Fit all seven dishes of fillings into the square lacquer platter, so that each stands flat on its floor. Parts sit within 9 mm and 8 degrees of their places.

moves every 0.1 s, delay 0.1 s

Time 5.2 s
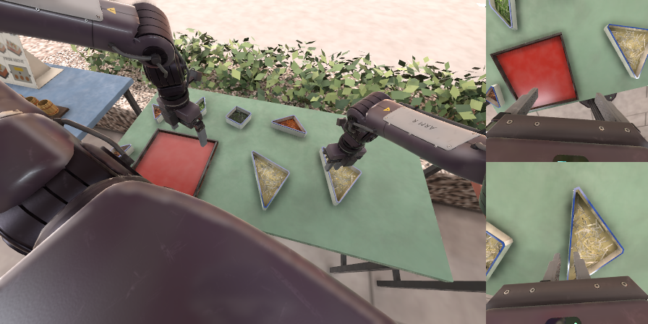C558 R584652339500600500599500513024e588548271 L461613345500600500582500443110e407509306 E535558

R503507500500509499500
R501502499500504500500
hold
hold
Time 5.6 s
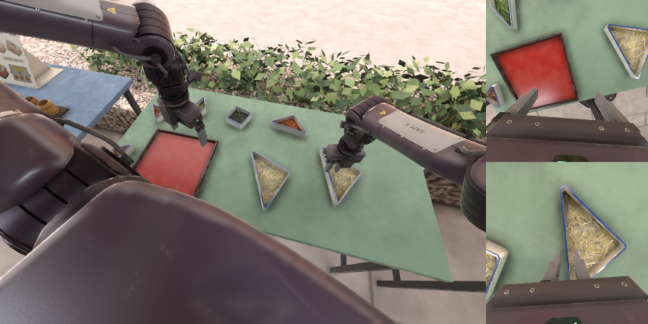C558 R585654339500600499600500501024e586552271 L461613345500600500582500443110e407509306 E535558

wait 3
R500499497
hold
hold
R500501499
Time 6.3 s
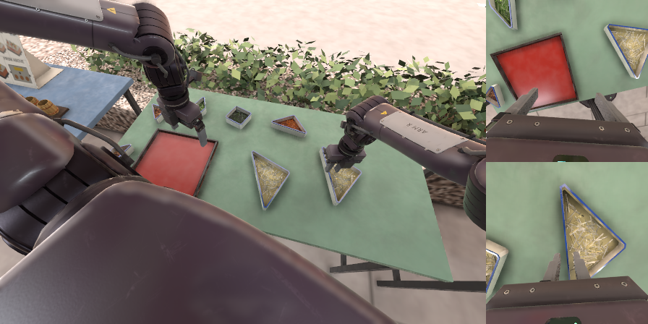C558 R585654339500600499600500501024e587552271 L461613345500600500582500443110e407509306 E535558

R501510500
R501519500
R500520499
R500515499501500500500
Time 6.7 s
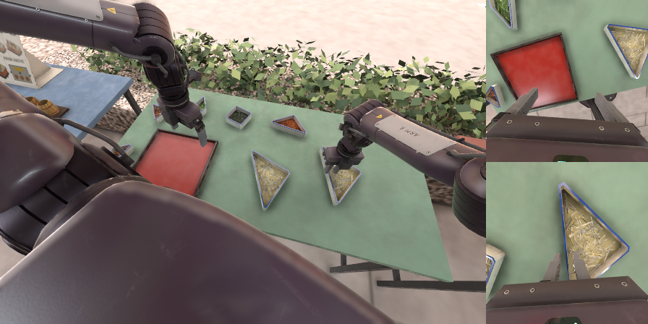C558 R585659339500600499600500501024e585555272 L461613345500600500582500443110e407509306 E535558

R500508498
hold
hold
R501499499500500500476
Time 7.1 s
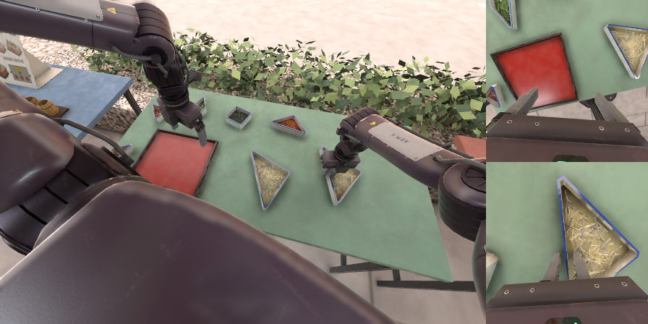C558 R585663339500600500600500501024e583558272 L461613345500600500582500443110e407509306 E535558

hold
R500500498
hold
hold
